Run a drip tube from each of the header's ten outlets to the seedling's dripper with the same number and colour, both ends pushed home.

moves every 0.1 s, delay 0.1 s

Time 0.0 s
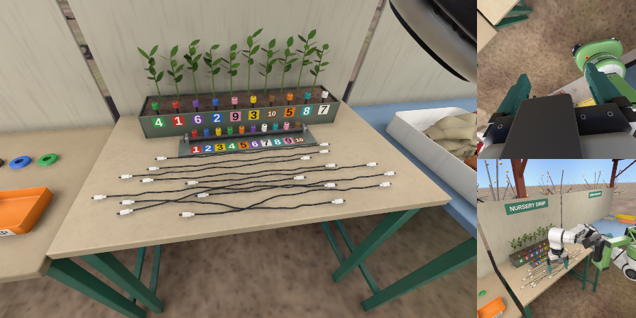C543 R446535253500600500596500473094e527499270 E516543

hold
R500497500
R500491500e500491500
R500482500e500482500
R500476499e500477500
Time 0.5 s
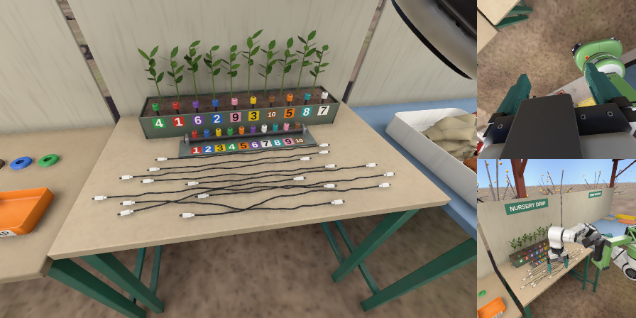C543 R446535253500600500596500473094e527500270 E516543

R500473500e499476499
R500474500e499476499
R500476500e500477500
R500479499e500478500
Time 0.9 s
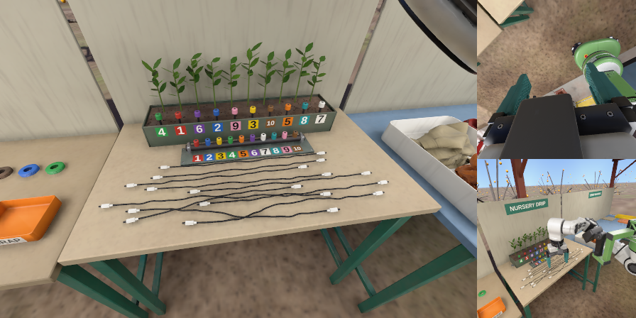C543 R446533253500600500596500473094e527499269 E516543

R500481499e500480501
R500487500e501484502
R500494500
hold
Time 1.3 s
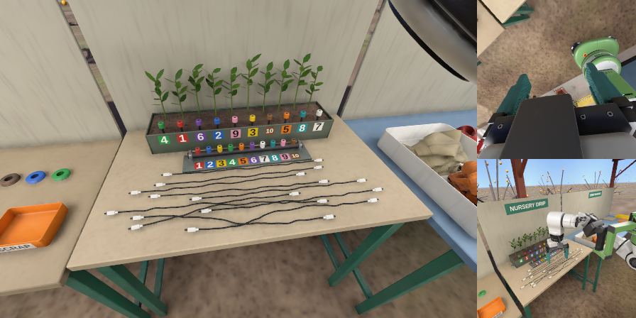C543 R446536253500600500596500473094e527499270 E516543

hold
hold
hold
hold
B502499502
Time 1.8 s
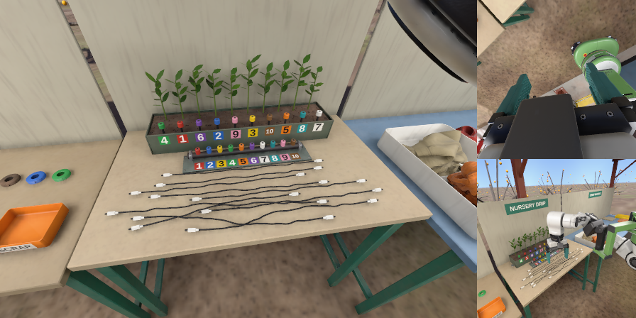C543 R446535253500600500596500473094e527499270 E516543

B506497507
B512495513
B518493519
B523492525
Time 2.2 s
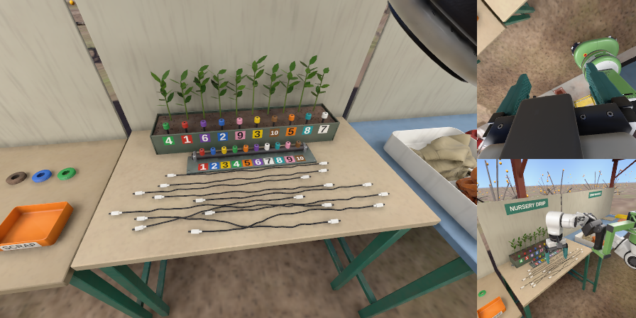C543 R446535253500600500596500473094e527499270 E516543

B528490530
B532488535
B535487538
B537486541
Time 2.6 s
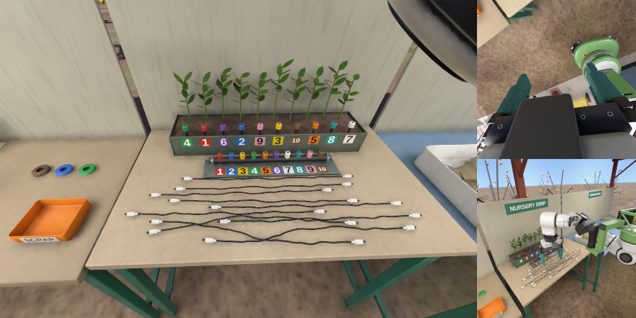C543 R446535253500600500596500473094e527499270 E516543

B538486542
B539486543
R500500500 B539486543
B538486542
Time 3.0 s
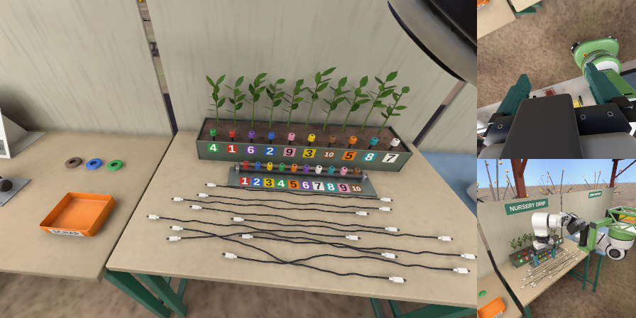C543 R446535253500600500596500473094e527499270 E516543

B536487539
B533488536
B530489532
B525490527
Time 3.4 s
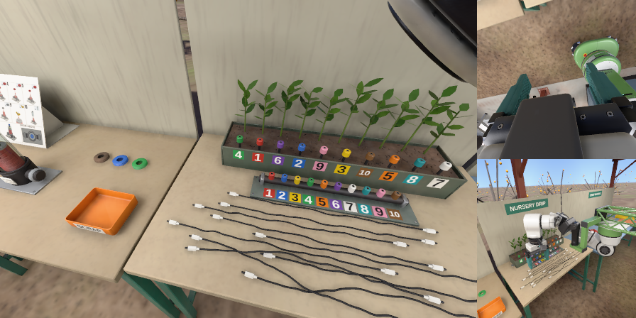C543 R446535253500600500596500473094e527499270 E516543

B520492522
B515494516
B509497510
hold
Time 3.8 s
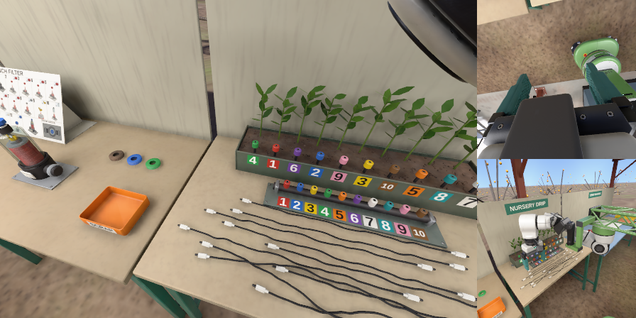C543 R446535253500600500596500473094e527499270 E516543

hold
hold
hold
hold
E497501
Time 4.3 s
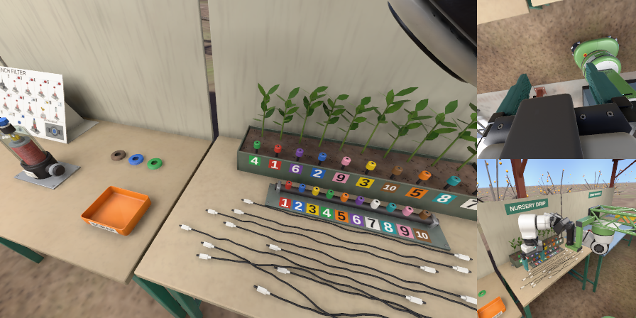C543 R446535253500600500596500473094e527499270 E516543

E478505
E448513
E419520
E406524
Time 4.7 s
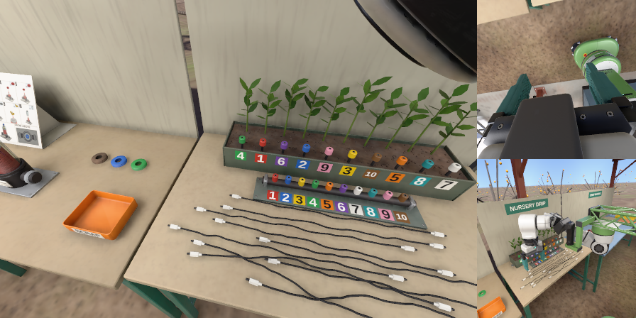C546 R442534244500600500600500490094e519498274 E506545

E414522
E442515
hold
hold
